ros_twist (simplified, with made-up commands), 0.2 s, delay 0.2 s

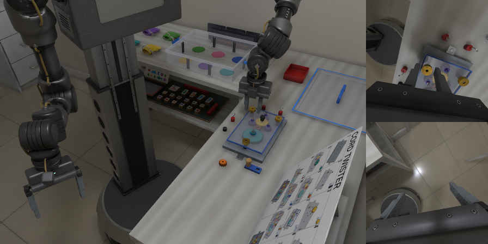R 333 -402 96, 23 -13 -97, -1 -99 13, 110. L 338 342 54, 0 0 -100, 88 47 0, 37. Base. Camera 953 -413 789, -63 44 -64, 60 80 -4

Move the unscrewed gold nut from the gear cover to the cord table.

right_twist: {linear: {x: 0.000, y: 0.000, z: 0.000}, angular: {x: 0.00, y: 0.00, z: 0.00}}
right_gripper: {position: 0.110}
left_twist: {linear: {x: 0.000, y: 0.002, z: -0.001}, angular: {x: 0.00, y: 0.01, z: -2.23}}
left_gripper: {position: 0.037}
cmd_vel: {linear: {x: 0.000, y: 0.000}, angular: {z: 0.00}}
